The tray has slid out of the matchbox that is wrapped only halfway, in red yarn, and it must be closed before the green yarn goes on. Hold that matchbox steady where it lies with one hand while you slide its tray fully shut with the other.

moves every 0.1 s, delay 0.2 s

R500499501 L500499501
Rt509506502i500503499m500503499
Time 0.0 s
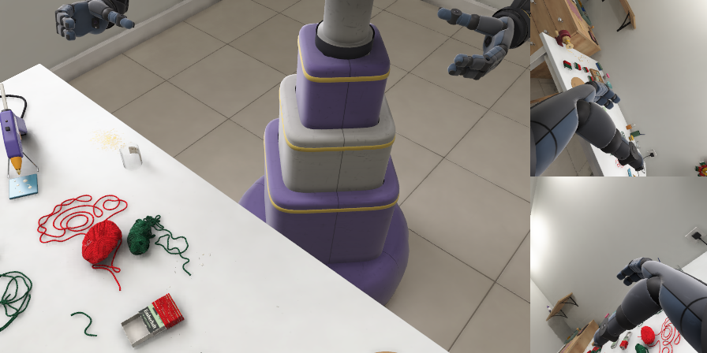C547 R430619447562490422422475442082t517489604i526592607m507592607e438573530 L568607419402484492496477597083t517511604i526408607m507408607e651582499

Rt536528499i500511497m500511497
Rt550554486i500527488m500527488
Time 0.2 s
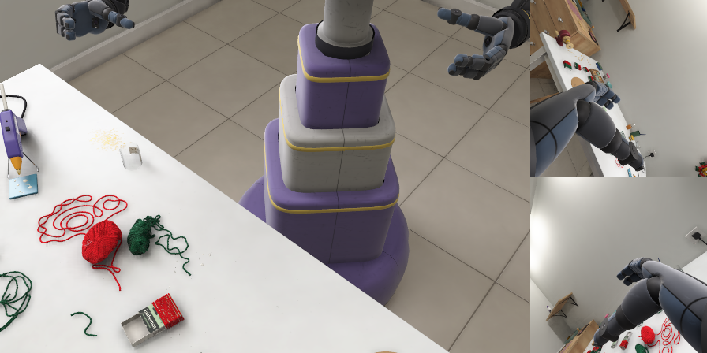C547 R430619448562490422422476442082t519490605i526592606m507592606e438573530 L568607419402484492496477597083t517511604i526408607m507408607e651582499

Rt538572469i500527486m500527486
Rt502574459i500521486m500521486
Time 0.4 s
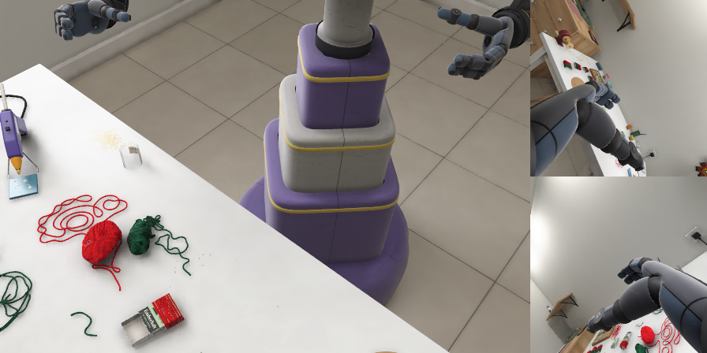C547 R430619448562490422422476442079t540504606i526599605m507599605e438573530 L568607419402484492496477597083t517511604i526408607m507408607e651582499

Rt484551469i500511491m500511491
Rt485525484i500507494m500507494
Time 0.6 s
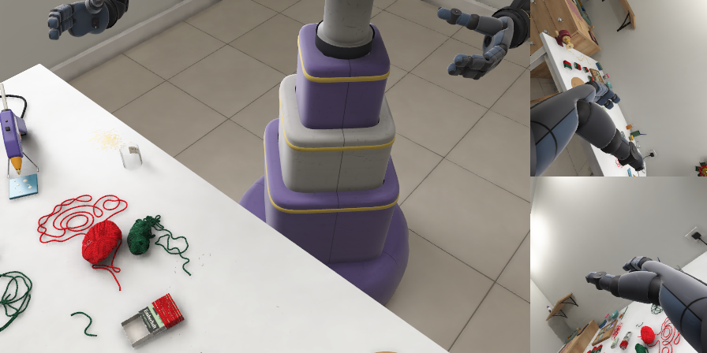C547 R430619448562490422422476442043t570562579i526621593m507621593e438573530 L568607419402484492496477597083t517511604i526408607m507408607e651582499

Ri500500501m500500501
Rt495501501i500480515m500480515
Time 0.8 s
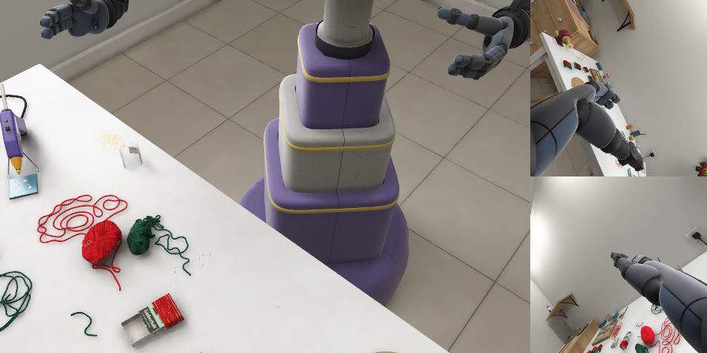C547 R430619448562490422422476442026t559583565i526625589m507625589e438573530 L568607419402484492496477597083t517511604i526408607m507408607e651582499

Rt494499504i500446525m500446525
Rt490499503i500427516m500427516
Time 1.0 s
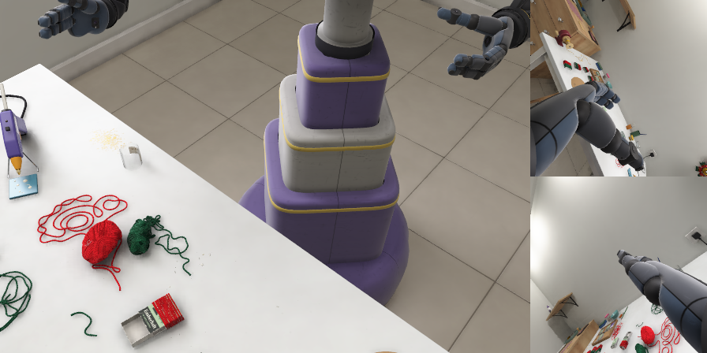C547 R430619448562490422422476442023t555587563i526625590m507625590e438573530 L568607419402484492496477597083t517511604i526408607m507408607e651582499

Rt494498502i500440504m500440504
hold
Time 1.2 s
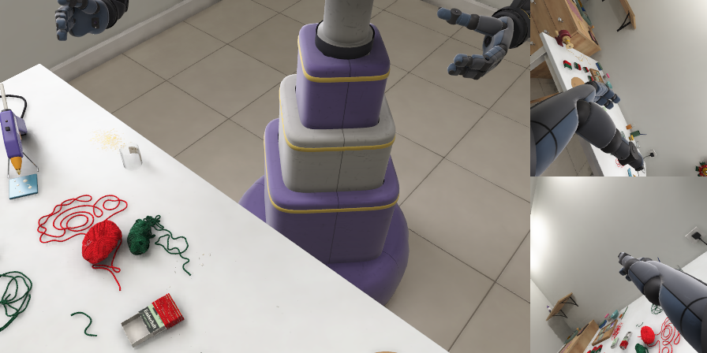C547 R430619448562490422422476442000t549586566i526578613m507578613e438573530 L568607419402484492496477597083t517511604i526408607m507408607e651582499

Rt499499500i500487496m500487496
Ri500492497m500492497
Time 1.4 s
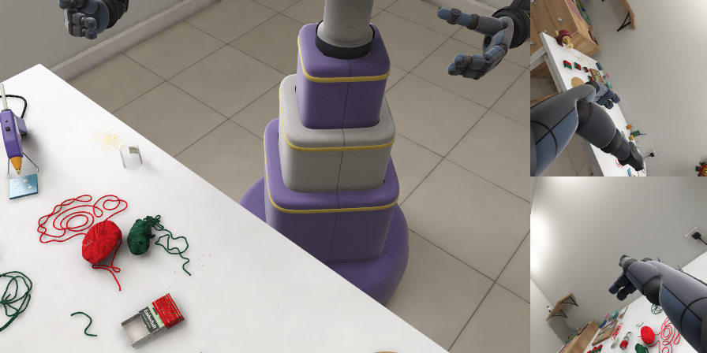C547 R430619448562490422422476442000t546585567i526549610m507549610e438573530 L568607419402484492496477597083t517511604i526408607m507408607e651582499

Rt499499500
Lt509494502i500497499m500497499
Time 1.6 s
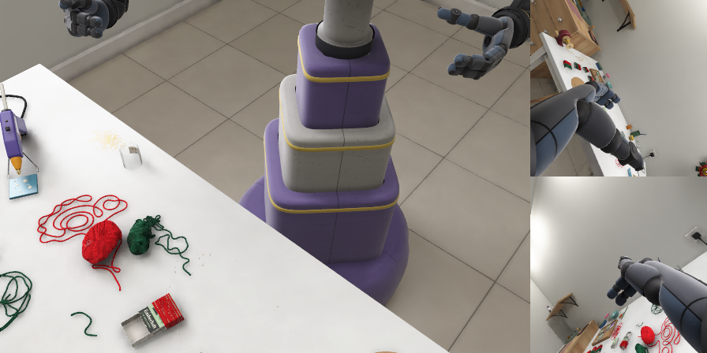C547 R430619448562490422422476442000t545585567i526545608m507545608e438573530 L568607419402484492496477597083t517511604i526408607m507408607e651582499

Lt536472499i500489497m500489497
Lt550446486i500473488m500473488
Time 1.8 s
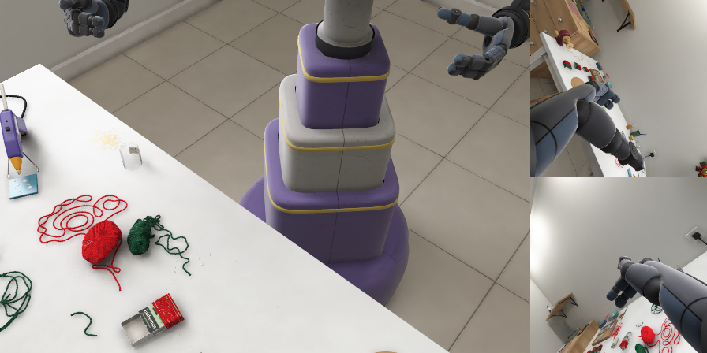C547 R430619448562490422422476442000t544584567i526541607m507541607e438573530 L568607419402484492496477597083t519510605i526408606m507408606e651582499

Lt538428469i500473486m500473486
Lt502426460i500479486m500479486
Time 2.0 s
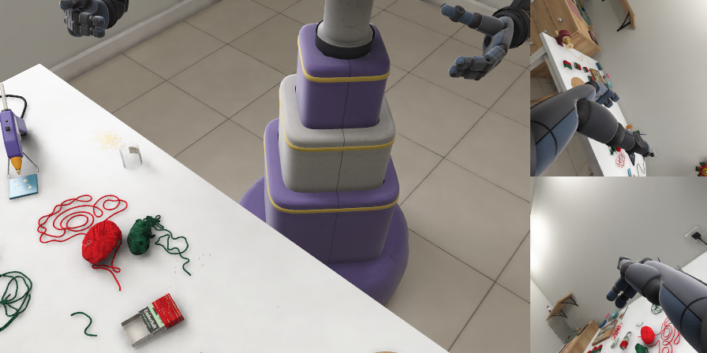C547 R430619448562490422422476442000t544584567i526541607m507541607e438573530 L568607419402484492496477597080t540496606i526401605m507401605e651582499

Lt484449470i500489491m500489491
Li500493494m500493494
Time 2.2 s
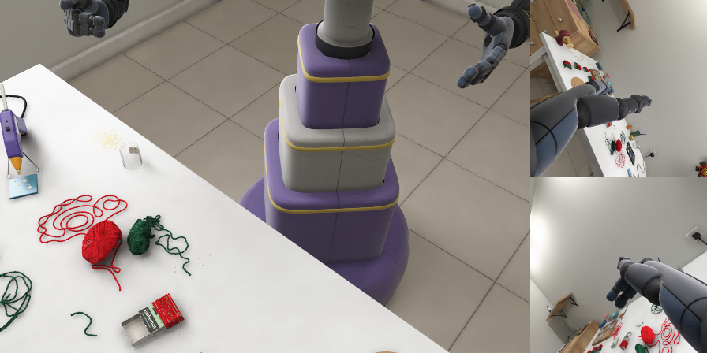C547 R430619448562490422422476442000t544584567i526541607m507541607e438573530 L568607419402484492496477597053t572450586i526381595m507381595e651582499

Lt489493498i500495495m500495495
Lt496498500
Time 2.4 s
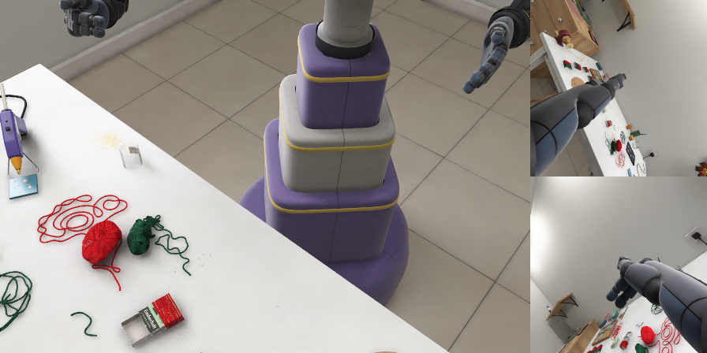C547 R430619448562490422422476442000t544584567i526541607m507541607e438573530 L568607419402484492496477597026t559416565i526375589m507375589e651582499

R502500493502500501500 L495500498498501498500
R504501481504500501500 L485502494496503495500i500499499m500499499
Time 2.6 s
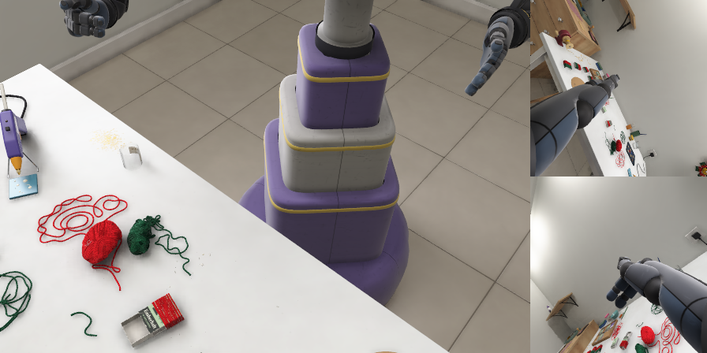C547 R430619448562490422422476442000t544584567i526541607m507541607e438573530 L568607419402484492496477597026t553413564i526371586m507371586e651582499

R505503470507500502500 L475504489494504491500
R506505461511500503500 L468506486492505489500
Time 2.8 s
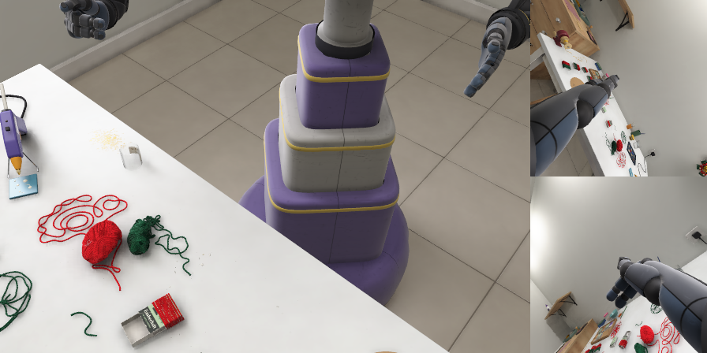C547 R431620444562493422423477441000t544584567i526541607m507541607e438573529 L565608418401487495497480598027t553413564i526371585m507371585e649582496

R507505456513500503500 L465506486491506488500
R507505455513500503500 L465506486491506487500
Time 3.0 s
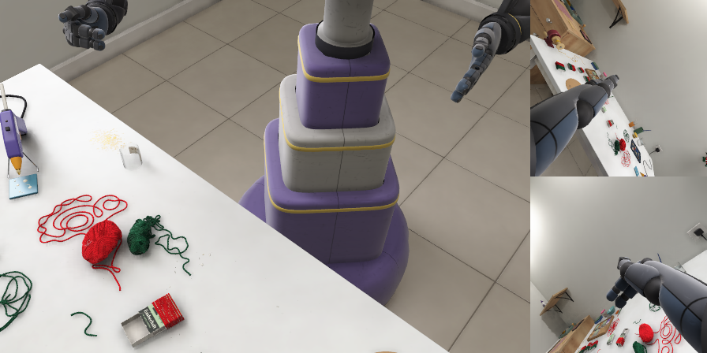C547 R432621435562500421423480439000t544584567i526541607m507541607e437573526 L558610415400495499500486599027t553413564i526370585m507370585e646584490

R507505456513500503500 L466506487490506486500
R507505456513500503500 L467506488490506487500
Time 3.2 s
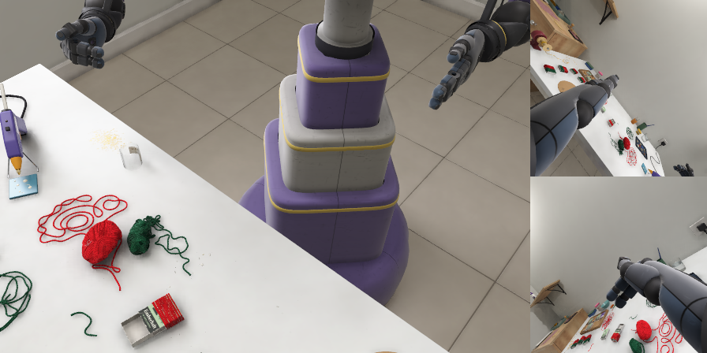C547 R434623425562509422423484438000t544584567i526541607m507541607e435574523 L550612412400505504503493600027t553413564i526370585m507370585e642584483

R507504456514500503500 L468505488491507487500
R507504456515501503500 L469504488491507487500
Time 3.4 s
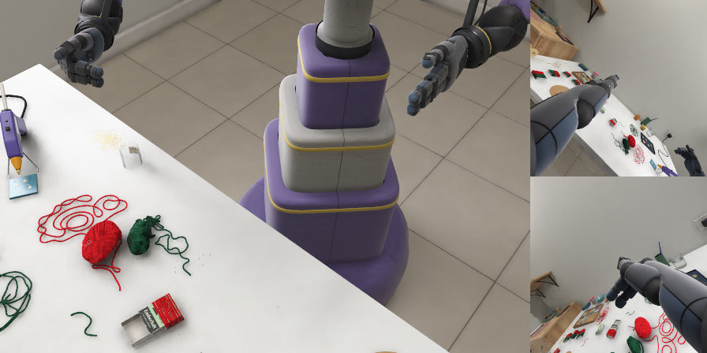C547 R435624417562516423424488436000t544584567i526541607m507541607e435575520 L544613410401513507507498600027t553413564i526370585m507370585e640584480

R508505456515500504500 L471504488491506487500
R508505456515500504500 L472504490491506487500
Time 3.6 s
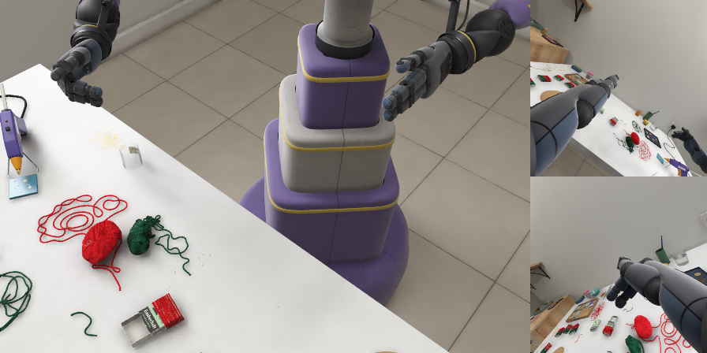C547 R436626407561525425424493436000t544584567i526541607m507541607e434576515 L537615407403523511512504599027t553413564i526370585m507370585e636584473

R507504457516500504500 L472504490490506487500
R507504458516500504500 L473504490490506487500
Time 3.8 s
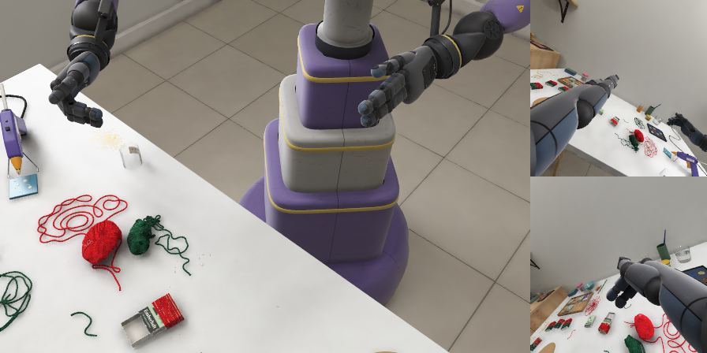C547 R438628397560535429424498435000t544584567i526541607m507541607e434578509 L530616404407533513517510598027t553413564i526370585m507370585e631582466

R506504459516500504500 L474503491491506487500
R507504460516500504500 L474503492491506487500
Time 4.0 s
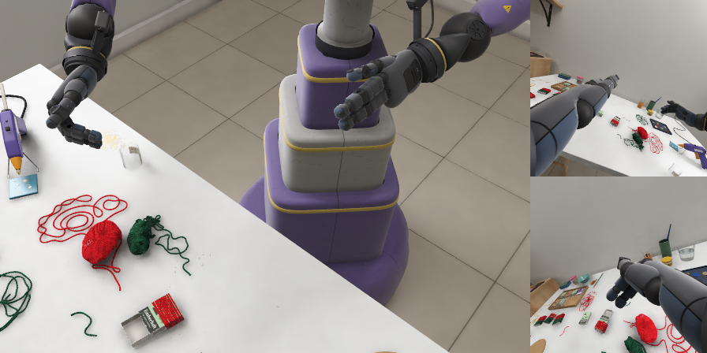C547 R439630385559548435424505435000t544584567i526541607m507541607e434580497 L522618401412546515525516595027t553413564i526370585m507370585e624578456

R506503465515500504500 L477502493491506488500
R505502470513500503500 L481501494492505489500
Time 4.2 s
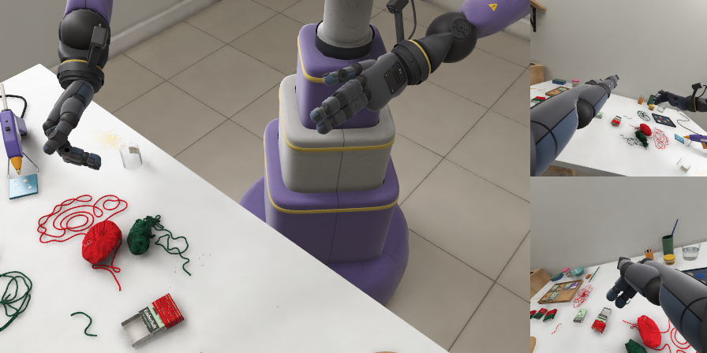C547 R440631378558555440424509436000t544584567i526541607m507541607e434580492 L518619400417553516530519594027t553413564i526370585m507370585e622576453

R504501478510501503500 L486501495494504491500
R504500484508501502500e503495475 L490501497495503494500
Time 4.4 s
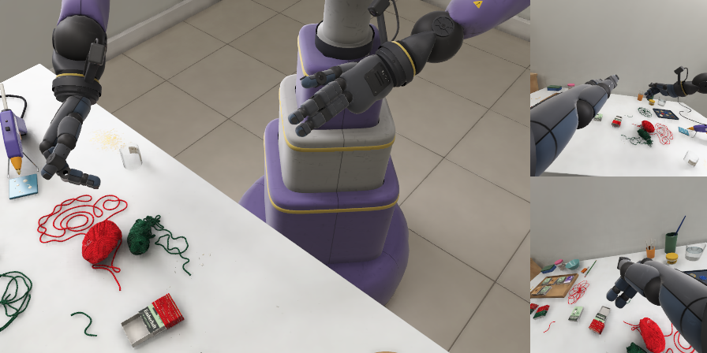C547 R441632370556563446424514437000t544584567i526541607m507541607e434579482 L513620398422561515536522591027t553413564i526370585m507370585e616572447

R504499491505500502500e501495483 L494499499497502496500
R501498497502500501500
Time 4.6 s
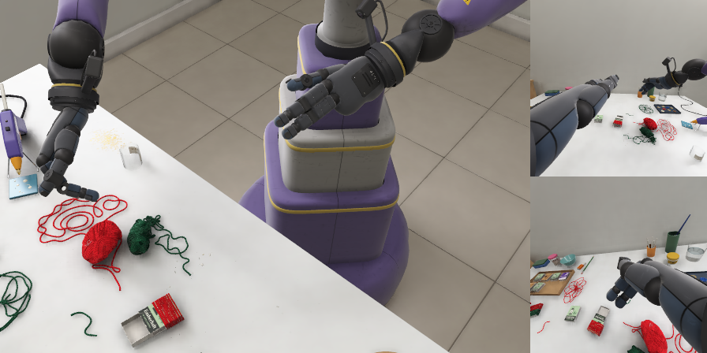C547 R442633365555568451423518439000t544584567i526541607m507541607e436578473 L509621397427567515540524588027t553413564i526370585m507370585e611568443

L500498501
hold
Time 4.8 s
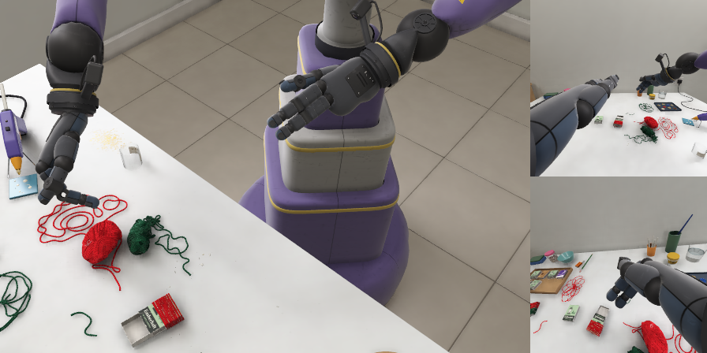C547 R442633364554569453423519439000t544584567i526541607m507541607e436577471 L509621396429569514541525588027t553413564i526370585m507370585e610567442

hold
hold
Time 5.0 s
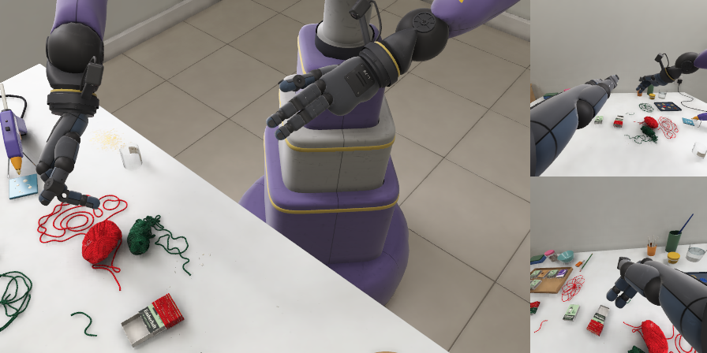C547 R442633364554569453423519439000t544584567i526541607m507541607e436577471 L509621396429569514541524588027t553413564i526370585m507370585e610567442

hold
R501497502 L502497502
R502496502 L502497503
hold
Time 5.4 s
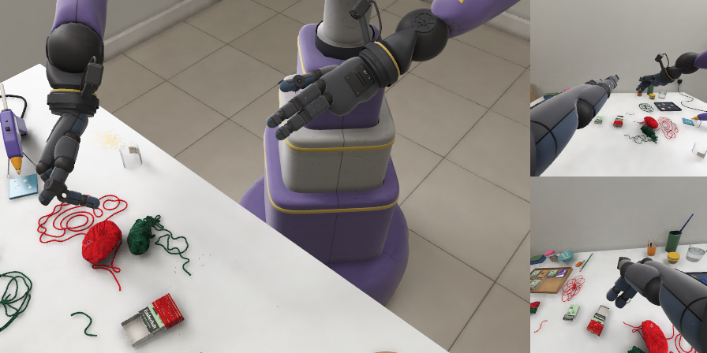C547 R442633364554569453423519439000t544584567i526541607m507541607e436577471 L509621396429569515541524588027t553413564i526370585m507370585e610567442

hold
hold
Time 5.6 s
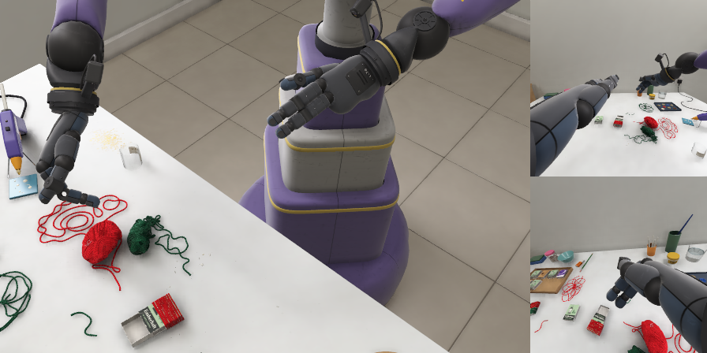C547 R442633364554569453423519439000t544584567i526541607m507541607e435577472 L509621397429569515541524588027t553413564i526370585m507370585e611567442

hold
L501498501
hold
Re498503500 Le501501497
hold
R501498502e498506501 Le503501495
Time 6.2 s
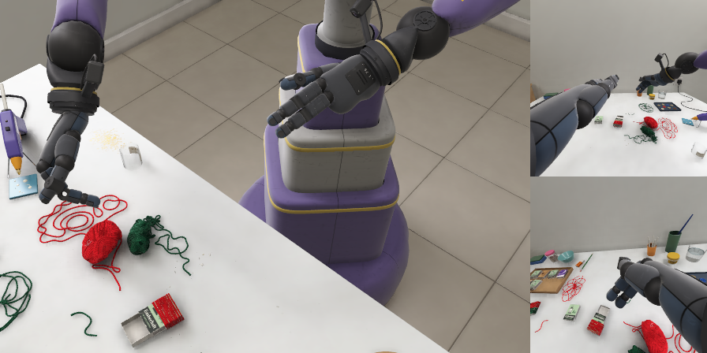C547 R442633364554569453423519439000t544584567i526541607m507541607e435578472 L509620397429569515541524588027t553413564i526370585m507370585e611567441

Re497507501 Le503501493
Re497508501 Le503502493
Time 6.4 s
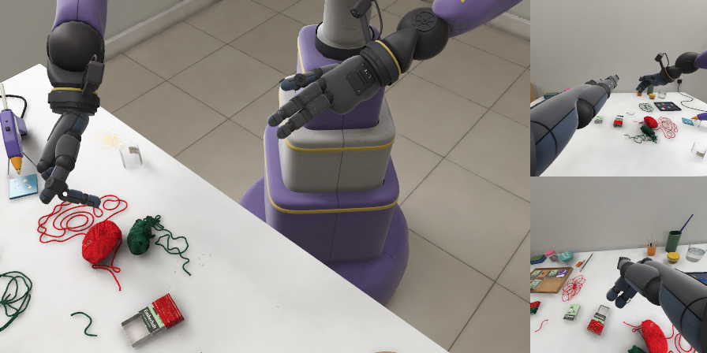C547 R442633364554569453423519439000t544584567i526541607m507541607e435579472 L509620397429569515541524588027t553413564i526370585m507370585e612567441

R500497501e497507501 Le503501493
Re496508501 L501498501e504502493
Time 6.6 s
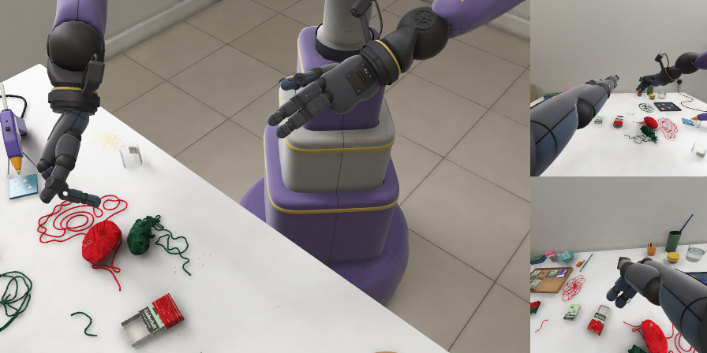C547 R443633364554569453423519439000t544584567i526541607m507541607e434580473 L509621397429569514541524588027t553413564i526370585m507370585e612568440

Re496509501 Le504502493
Re496509500 Le504502492
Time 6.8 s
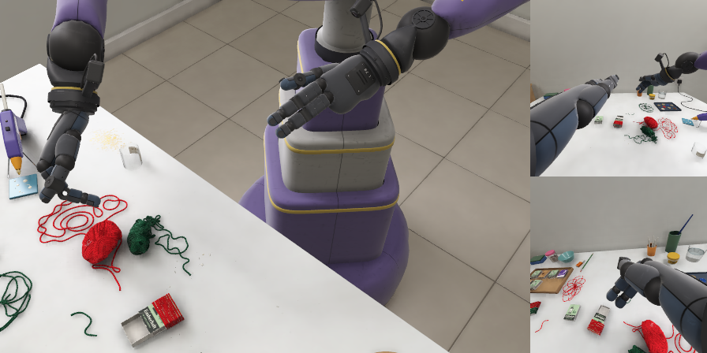C547 R442633364554569453423519439000t544584567i526541607m507541607e433581473 L509620397429569514541524588027t553413564i526370585m507370585e613568438

R501497501e495510500 Le504502492
Re495511500 Le504503491
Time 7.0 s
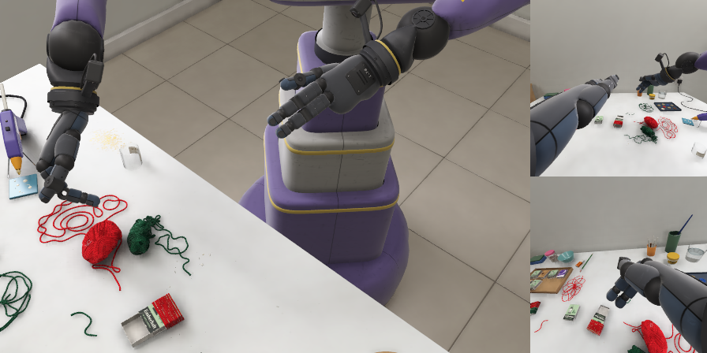C547 R442633364554569453423519439000t544584567i526541607m507541607e432583474 L509620397429569515541524588027t553413564i526370585m507370585e614569437

Re494511500 Le504502491
Re494512500 Le504502490
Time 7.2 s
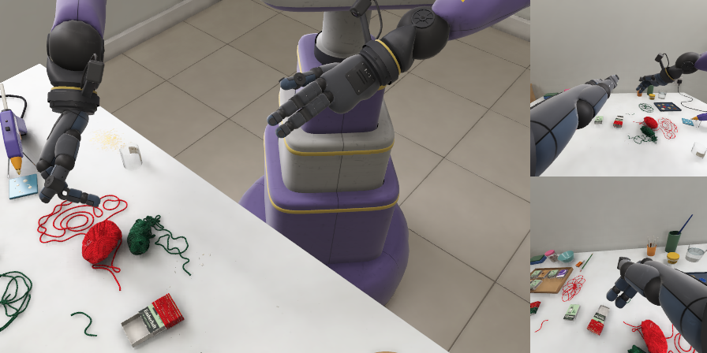C547 R442633364554569453423519439000t544584567i526541607m507541607e431587474 L509620397429569514541524588027t553413564i526370585m507370585e615570434

Re494513500 L501498501e504503490
Re494513499 Le504503490
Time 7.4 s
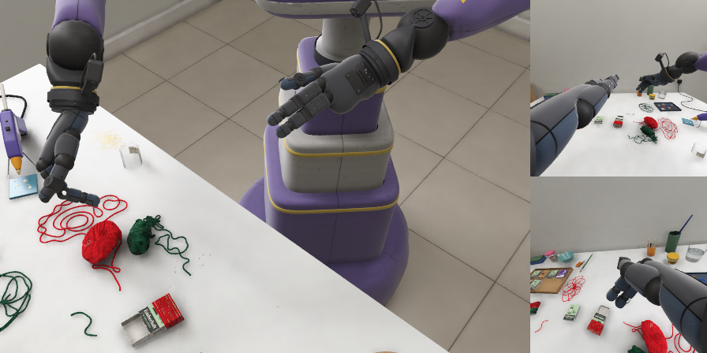C547 R442633364554569453423519439000t544584567i526541607m507541607e430588474 L509620397429569514541524588027t553413564i526370585m507370585e616570433

Re494513499 Le504503490
Re493513499 L501498502e504503490
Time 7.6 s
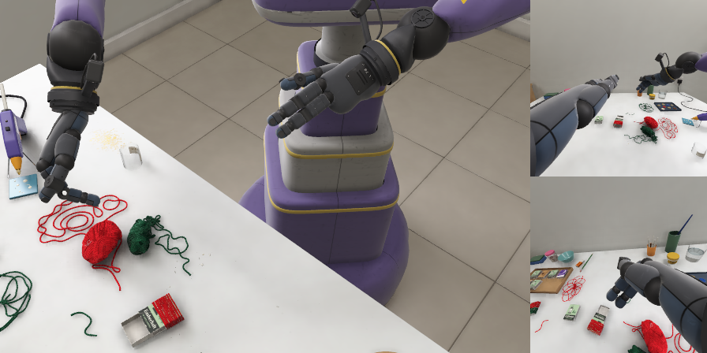C547 R442633364554569452423519439000t544584567i526541607m507541607e428591475 L509620397429569514541524588027t553413564i526370585m507370585e617571431

Re493514498 Le504503490
R501497501e493514498 Le503503490
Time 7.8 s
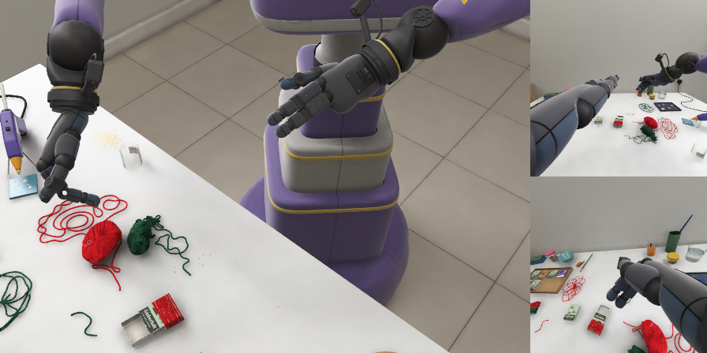C547 R442633364554569452423519439000t544584567i526541607m507541607e427594475 L509620397429569514541524588027t553413564i526370585m507370585e618571429

Re493514497 Le503503490
Re493514497 Le503503491
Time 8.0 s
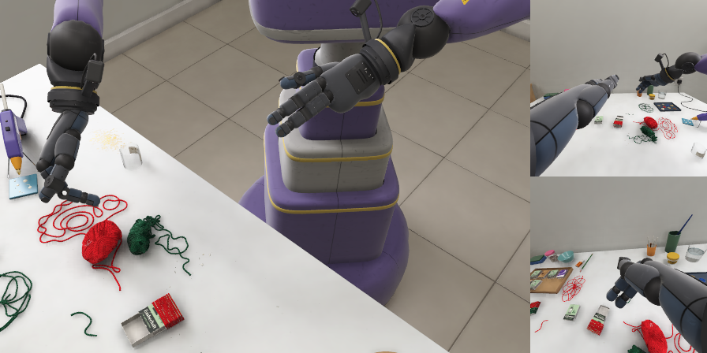C547 R442633364554569452423519439000t544584567i526541607m507541607e425597475 L509620397429569514541524588027t553413564i526370585m507370585e619572427

Re493513497 Le502502491
Re494513497 Le502502492
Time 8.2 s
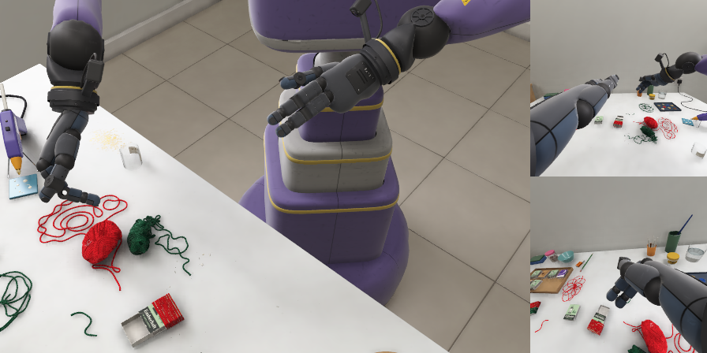C547 R442633364554570452423519440000t544584567i526541607m507541607e423602474 L509620397429569514541524588027t553413564i526370585m507370585e620573424

Re494512496 Le502503492
R502498501500499500500e494512496 Le502503492
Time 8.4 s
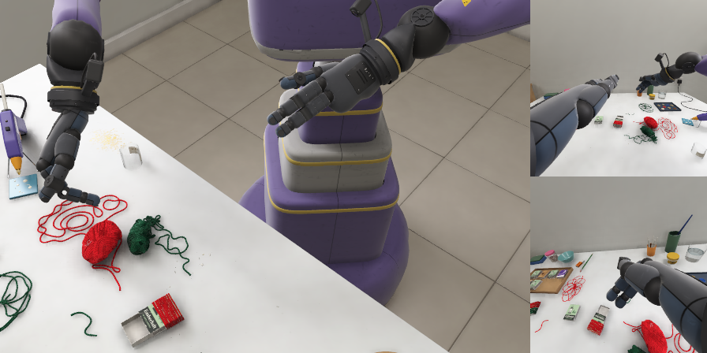C547 R442633364554569453423519439000t544584567i526541607m507541607e422603474 L509620397429569514541524588027t553413564i526370585m507370585e620573423

Re494512496 Le502503493
Re494512496 Le502503493
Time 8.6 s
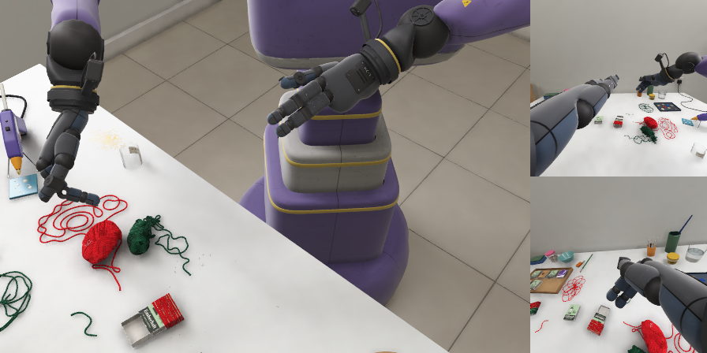C547 R442632364554569452423519439000t544584567i526541607m507541607e420606474 L509620397429569514541524588027t553413564i526370585m507370585e621574421

R501498502e494512496 Le501503493
Re494512495 Le501503493
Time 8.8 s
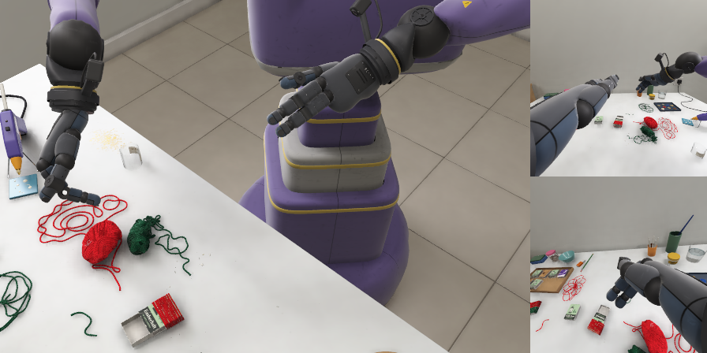C547 R442632364554569453423519439000t544584567i526541607m507541607e419608473 L509620397429569515541524588027t553413564i526370585m507370585e621575419

Re494512495 Le501503493
Re494512494 Le501503493
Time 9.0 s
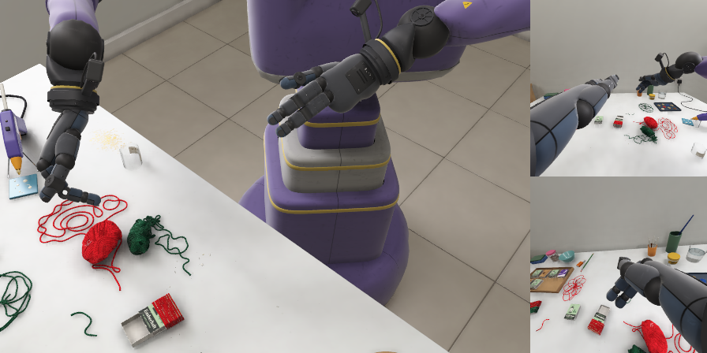C547 R442632364554569453423519439000t544584567i526541607m507541607e418611472 L509620397429569514541524588027t553413564i526370585m507370585e622576418

Re494511494 L501498502e501503494
Re495511494 Le501503494
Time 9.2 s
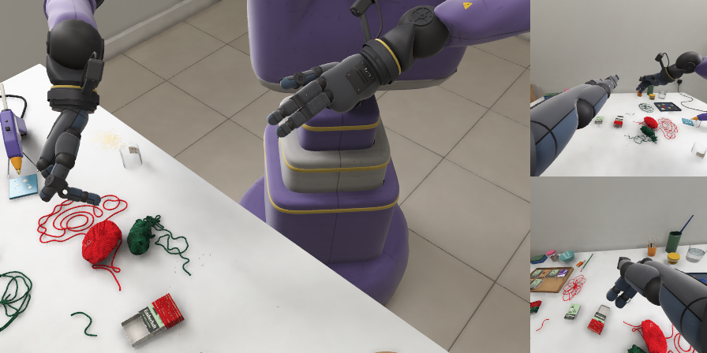C547 R442632364554569453423519439000t544584567i526541607m507541607e416614471 L509620397429569514541524588027t553413564i526370585m507370585e622576416

Re495511494 Le500502494
Re495511494 Le500503494
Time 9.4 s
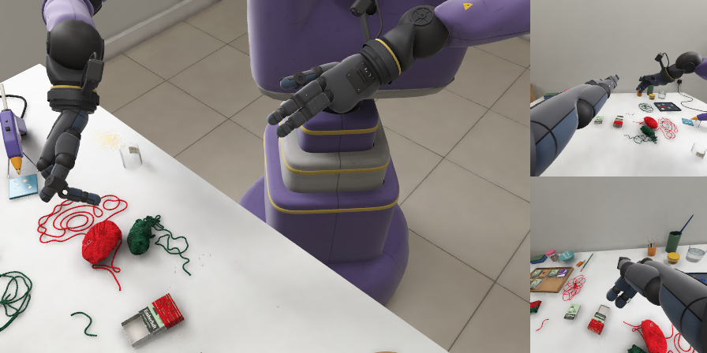C547 R442632364554569453423519439000t544584567i526541607m507541607e415616470 L509620397429569514541524588027t553413564i526370585m507370585e623577415

Re495510494 Le500503495
Re495510494 Le500502495
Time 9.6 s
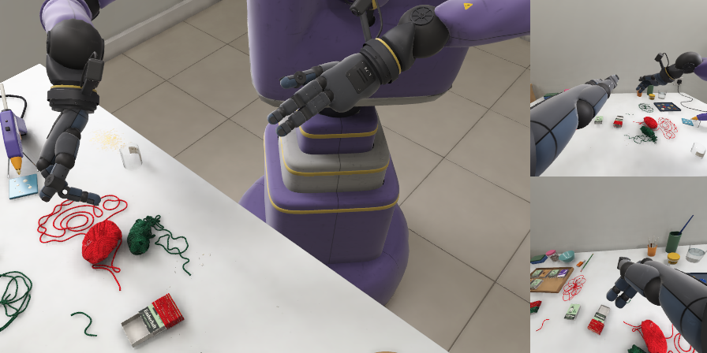C547 R442632364554569453423519439000t544584567i526541607m507541607e413618469 L509620397429569514541524588027t553413564i526370585m507370585e623577414

R501499502e495510494 Le500503495
Re496511493 Le500503495
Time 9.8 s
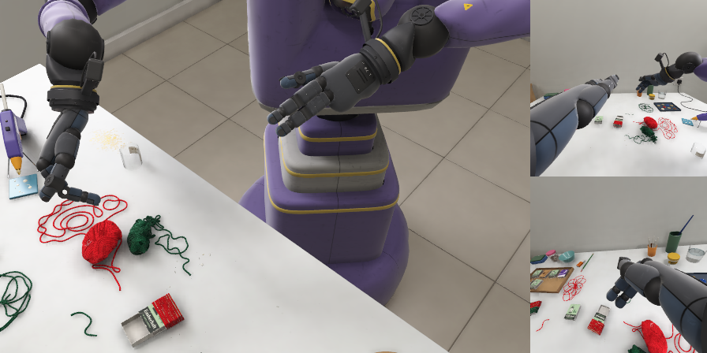C547 R442632364554569453423519439000t544584567i526541607m507541607e412620468 L509620397429569514541524588027t553413564i526370585m507370585e623578413

Re496511493 L501499501e500503496
Re496510493 Le500503496
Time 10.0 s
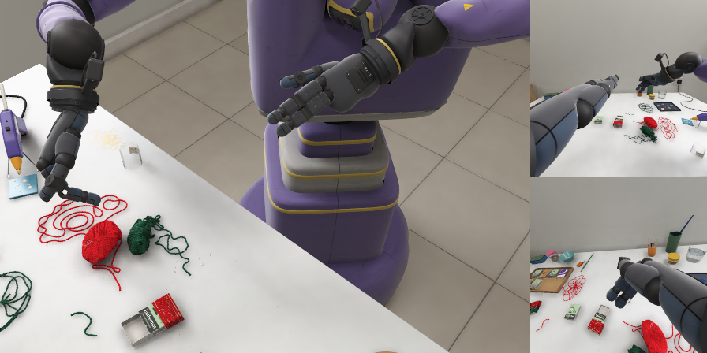C547 R442632364554569453423519439000t544584567i526541607m507541607e411623467 L509620397429569514541524588027t553413564i526370585m507370585e623579412

Re496510493 Le500503496
Re496510492 Le500503497
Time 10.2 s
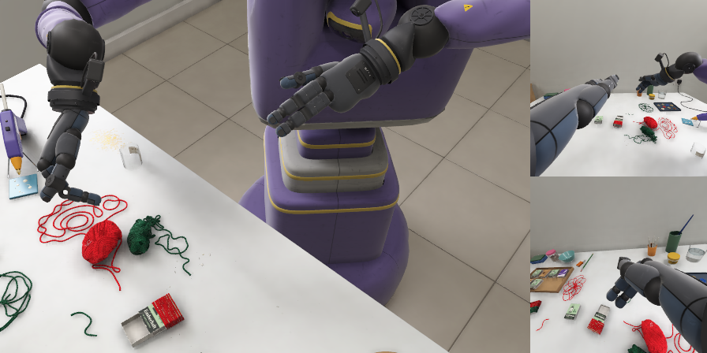C547 R442632364554569453423519439000t544584567i526541607m507541607e410625466 L509620397429569514541524588027t553413564i526370585m507370585e623579411

Re496510492 Le500503497
R501499502e497510492 Le500503498
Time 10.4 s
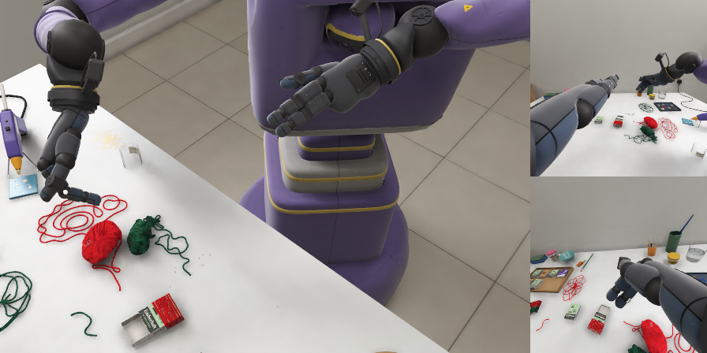C547 R442632364554569453423519439000t544584567i526541607m507541607e409627465 L509620397429569514541524588027t553413564i526370585m507370585e624580410

Re497509493 L501499502e500502498
Re498507493 Le500502498
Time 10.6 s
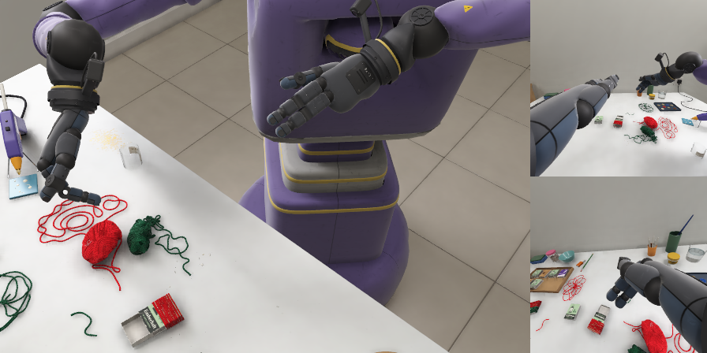C547 R442633364554570453423519439000t544584567i526541607m507541607e408630463 L509620397429569514541524588027t553413564i526370585m507370585e624580409

R501498501e498506494 Le500503499
Re498505494 L501499501e500503499
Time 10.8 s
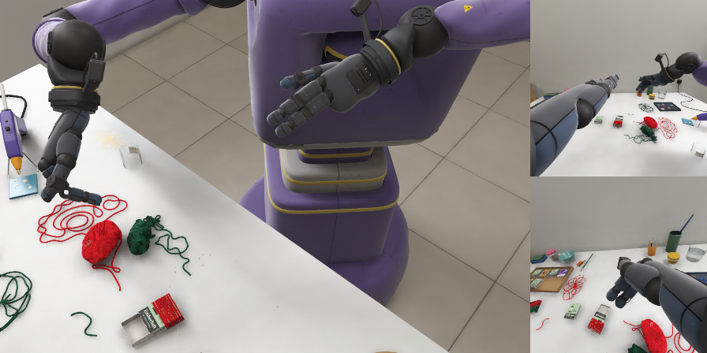C547 R442633364554570453423519439000t544584567i526541607m507541607e408633461 L509620397429569515541524588027t553413564i526370585m507370585e624581409

Re498505495 Le500503499
R501499501e499505496 Le500503499
